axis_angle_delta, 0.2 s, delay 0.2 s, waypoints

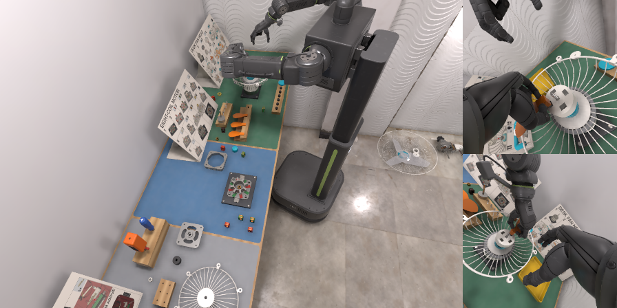R 495 -181 292, 0 0 -100, 82 57 0, 68, tips 12 -1 105, 20 80 105, 6 79 105, -8 34 55, -17 32 50. L 532 -74 187, -2 -5 -100, -34 94 -4, 6, tips 15 -26 90, 15 -50 91, 5 -38 53, -9 -36 47, -18 -35 43. Base. Camera -174 972 1127, 38 -43 -82, -83 -55 -9

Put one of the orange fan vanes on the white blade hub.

right position: -0.1 -0.1 0.0; gripper: 6.8; thumb: 0.0 -0.1 0.0; index: 0.1 0.1 0.0; middle: 0.0 0.0 0.0; ring: 0.0 0.0 0.0; little: 0.0 0.1 -0.1
left position: 0.0 0.0 -0.2; rotation: 0.53 -0.67 0.52 1.4; gripper: 0.0; thumb: 0.0 -0.8 -0.4; index: 0.1 0.8 -0.4; ring: 0.0 0.1 0.1; little: 0.1 0.1 0.1
base: 0.0 0.0 0.0
